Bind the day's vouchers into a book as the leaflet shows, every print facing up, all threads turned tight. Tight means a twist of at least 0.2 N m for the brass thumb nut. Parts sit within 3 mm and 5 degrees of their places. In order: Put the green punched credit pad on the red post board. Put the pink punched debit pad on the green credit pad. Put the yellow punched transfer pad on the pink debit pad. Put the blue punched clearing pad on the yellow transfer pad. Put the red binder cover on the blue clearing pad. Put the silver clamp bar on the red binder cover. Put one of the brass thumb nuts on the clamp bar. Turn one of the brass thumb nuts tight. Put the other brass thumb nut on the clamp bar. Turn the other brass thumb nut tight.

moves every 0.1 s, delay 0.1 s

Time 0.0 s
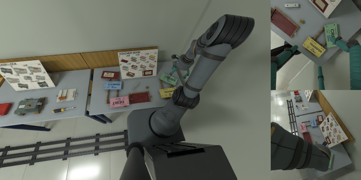C562 R584660371493599507498492600128e576545326

hold
R500502500
R500509500e500509500
R500517500e500518499
R500523500e500522500
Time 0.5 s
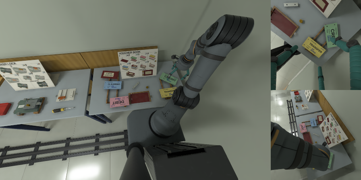C562 R584660371493599507498492600128e576544326

R500526500e501523503
R500524500e501522502
R500522500e500521501
R500520500e500520500
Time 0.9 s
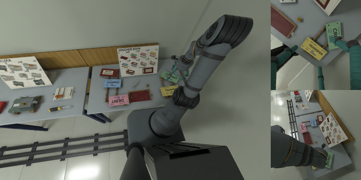C562 R584661371493599507498493600128e577544327

R500519500e500519499
R500515500e499518497
R500509500e498514495
hold
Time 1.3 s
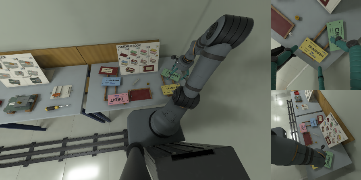C562 R584660371493599507498492600128e576544326

hold
hold
hold
hold
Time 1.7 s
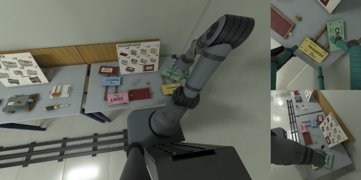C562 R584659371493599507498492600128e576545326

R502507510500492499500
R503513522500483497500
R504520533500475496500
R506524541500470496500
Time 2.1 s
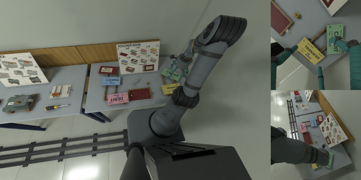C562 R585663378495600506480493598128e577547331

R507526543499467496500
R507526544499466496500
R506527543500467496500
R506527540500470496500
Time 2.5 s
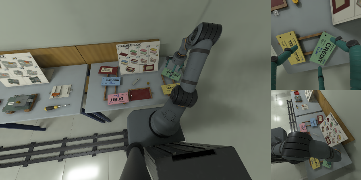C562 R587675397498600502434498575128e578561350

R506523532500476497500
R504518523501483498500
R502510512502491499500
hold
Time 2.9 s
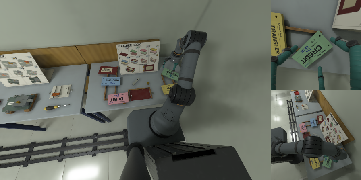C562 R588684409501600500414501550128e577575361

hold
hold
R500510500
R500520500
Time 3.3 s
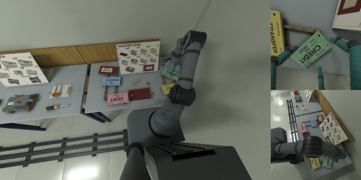C562 R589685410502600502413500550128e577576362

R500523500500500501500
R500520500
R501517500
R500514501
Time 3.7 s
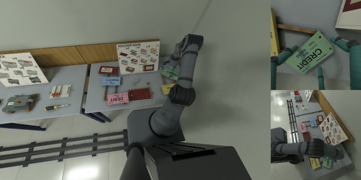C562 R589694409501600501413500549128e578581365

R500509500
hold
hold
hold
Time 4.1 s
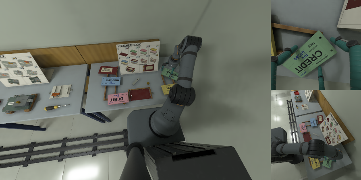C562 R589697410501600502413500550128e579584366

R500500500500500500478
hold
hold
hold
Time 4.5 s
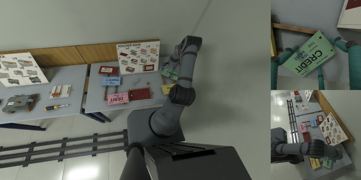C562 R589697410501600502413500550122e579584366

hold
hold
hold
hold
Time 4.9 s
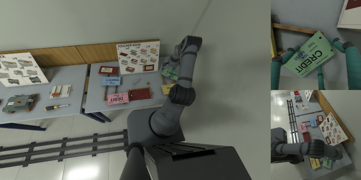C562 R589697410501600502413500550117e579584366

R500500500
R500498500
R500494500
R500481500
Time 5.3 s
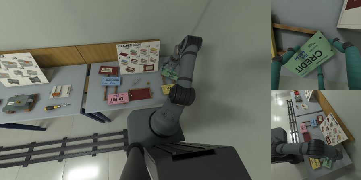C562 R589697409501600502413500550117e579584365

R497468499
R486463491500497500500
R474467482499494500500
R464477476499492500500
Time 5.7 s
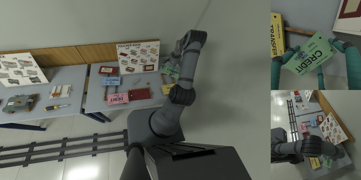C562 R584684407501600503412499547116e576574361

R457487472498490500500
R455491470498490500500
R455491470498490500500
R456492470498490500500e477484482
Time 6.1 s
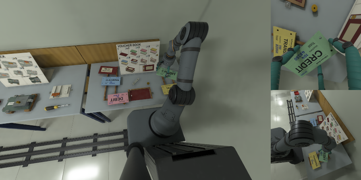C562 R566677394501600502406500534116e566561353

R456493470498489501500e477486484
R456494470499489501500e475487485
R455496471499490501500
R455497470498490500500
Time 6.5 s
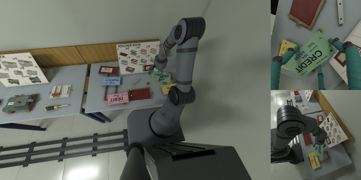C562 R547675381500600502402500517116e555554346

R455499470498490500500
R455501471499490500500
R456503471499489501500
R456505471499489501500
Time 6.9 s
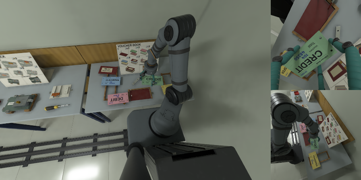C562 R527675367500600501400500502116e542551340

R458506472500490500500
R465505477500492500500
R474503483499494500500
R487502491499497501500
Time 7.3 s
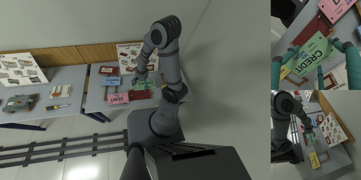C562 R510677355501600501401501488116e529550336

R496501498
hold
hold
R495501490500500499500
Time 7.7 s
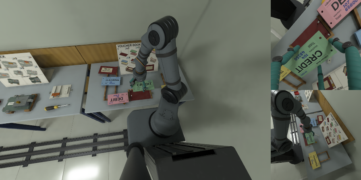C562 R508678354499600500401499486116e526551335

R489503480e491501489
R486504477e490503487
R487504478e490502489
R492506486500499500500e494504492
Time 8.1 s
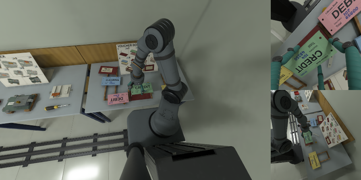C562 R503679346500600501401501486116e522551332

R497507494
R499507499
R500506500
R500506500
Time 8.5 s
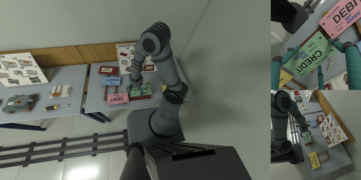C562 R502682343500600500401501485116e519553330

R500506500
hold
hold
hold
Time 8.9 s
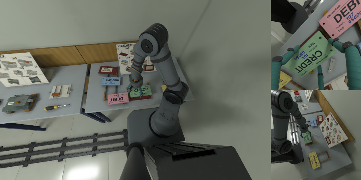C562 R502684343500600500401500485116e518555331

hold
R500500499
R500502499
R500503500
R500503500
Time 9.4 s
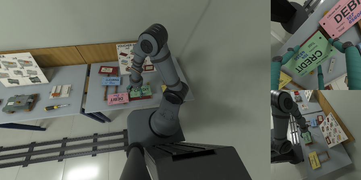C562 R502685343500600501401501486116e518555331

R500503500
hold
hold
hold
R501510500
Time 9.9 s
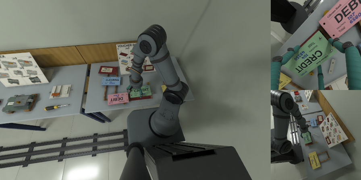C562 R502686343500600501401500486116e517556332

R501520500
R500524500e492521507
R500523500e495521504
R501518499e495517504
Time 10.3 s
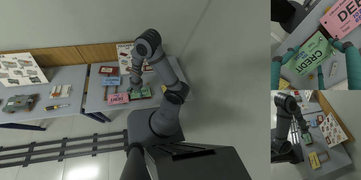C562 R502694343501600500401501486116e514563334

R500512500e498510502
R499505500
hold
hold
